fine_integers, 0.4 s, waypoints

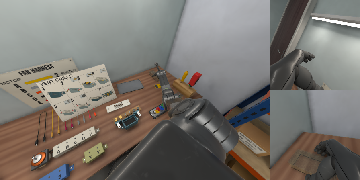R 477 -756 35, 66 -10 -75, -14 -99 0, 72, tips 15 3 124, 21 91 126, 4 90 125, -12 91 122, -28 92 108. L 434 286 591, 89 -36 -28, -44 -84 -33, 96, tips 15 12 123, 21 -106 124, 4 -106 125, -13 -107 122, -28 -104 102. Base. Head -42 47. Camera 54 -55 640, 50 -46 -74, -68 -74 1
47734,-75571,3542,28810,-2106,11010,7200,1505,344,12441,2070,9052,12550,408,9037,12526,-1235,9075,12159,-2768,9232,10812,43389,28590,59073,23271,-8923,18737,9600,1508,1208,12306,2108,-10568,12423,400,-10622,12530,-1251,-10687,12156,-2812,-10440,10220,0,0,0,-7412,8195

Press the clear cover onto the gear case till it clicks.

47708,-75593,3573,28808,-2106,11014,5840,1515,1121,12442,2066,8354,12549,412,8225,12527,-1232,8259,12158,-2757,8348,10913,43405,28590,59069,23263,-8906,18737,9600,1499,1194,12310,2112,-10562,12425,398,-10616,12531,-1257,-10692,12153,-2816,-10436,10223,-10,-12,1,-7401,8195
